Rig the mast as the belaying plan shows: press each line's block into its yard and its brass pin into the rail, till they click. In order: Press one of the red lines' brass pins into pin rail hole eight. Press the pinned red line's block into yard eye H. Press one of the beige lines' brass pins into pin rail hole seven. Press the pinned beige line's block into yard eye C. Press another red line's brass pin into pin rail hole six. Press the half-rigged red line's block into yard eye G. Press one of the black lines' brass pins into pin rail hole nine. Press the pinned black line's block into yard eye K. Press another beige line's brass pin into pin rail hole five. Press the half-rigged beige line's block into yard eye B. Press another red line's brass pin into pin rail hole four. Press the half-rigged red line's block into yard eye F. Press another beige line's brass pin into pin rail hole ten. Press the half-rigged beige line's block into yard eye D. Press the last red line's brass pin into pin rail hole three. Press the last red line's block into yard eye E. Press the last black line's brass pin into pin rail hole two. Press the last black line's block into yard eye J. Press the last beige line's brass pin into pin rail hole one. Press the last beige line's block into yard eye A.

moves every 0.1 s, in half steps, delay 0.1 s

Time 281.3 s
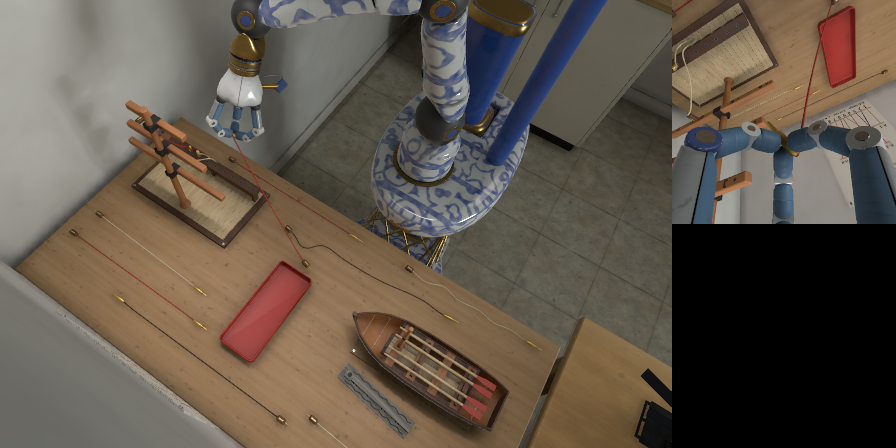C562 R454699410476590463501463407007t500488631i511506631m491504631e545622423

R437542554484516505500e437522512
R441546552484516505500
R443548554484516505500t500500499
R445552548484516503500
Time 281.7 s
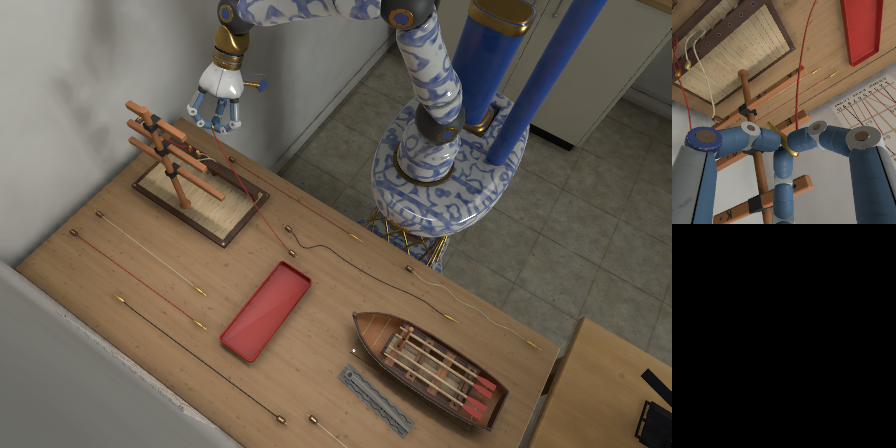C562 R441708421470585457492453412007t500487632i511506631m491504631e531627426

R449556547482518503500i494499496
R455562545482520505500m506499496
R465568540480522505500t500501500
R478576538476524506500
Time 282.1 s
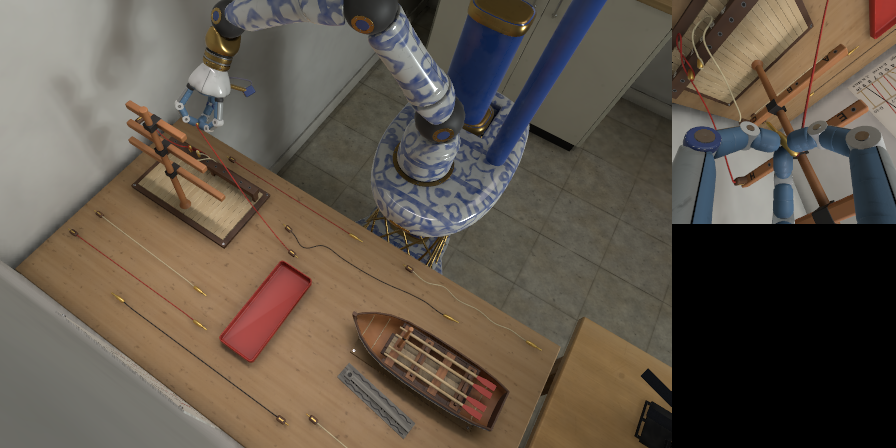C562 R431721431462579451482442421007t500487631i511505631m491504631e519635432

R488584537472528506500
R498590534470532506500
R504592532470532506500
R506588524472528506500
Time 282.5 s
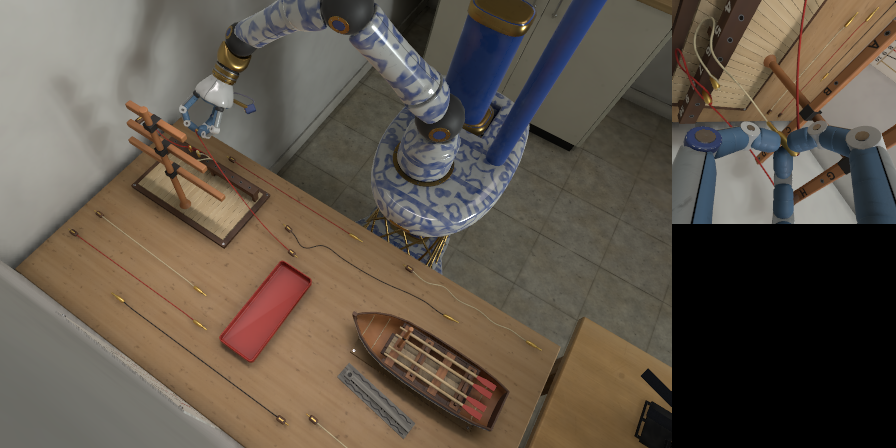C562 R428738438449567445470427439007t500487631i511506631m491504631e511644442

R501580516476522504500
R498564504484514503500
R496548496492508503500i494499497
R495530492496504500500
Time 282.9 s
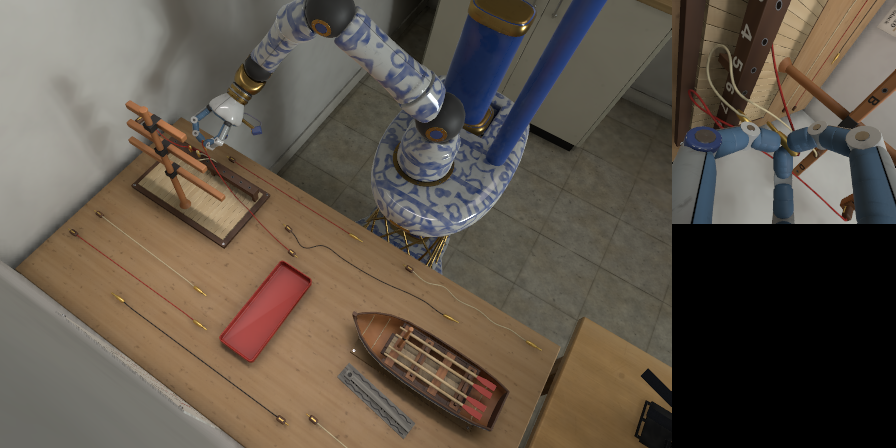C562 R428754441440557444465418455007t500487631i511506631m491504631e504653448

R495518492
R498508494
hold
Rm506498496
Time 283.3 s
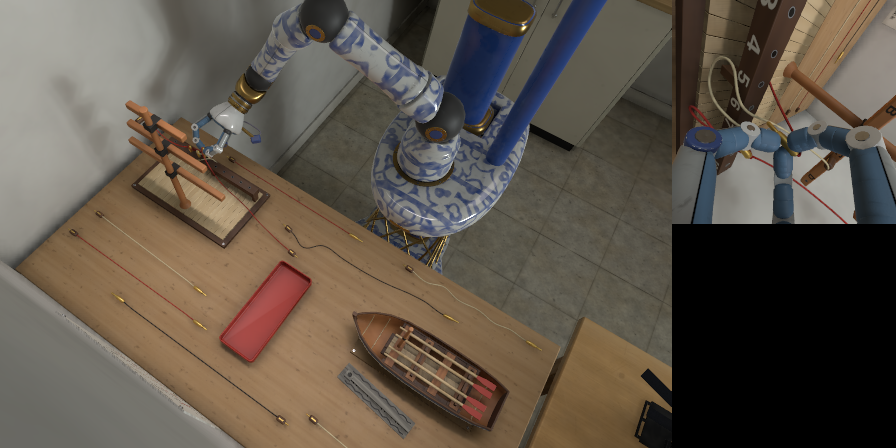C562 R427757439439556444464417456007t500487631i511506631m491504631e503655448

hold
hold
R500506502
R500512502502500502500t500502499i492498495m508497494
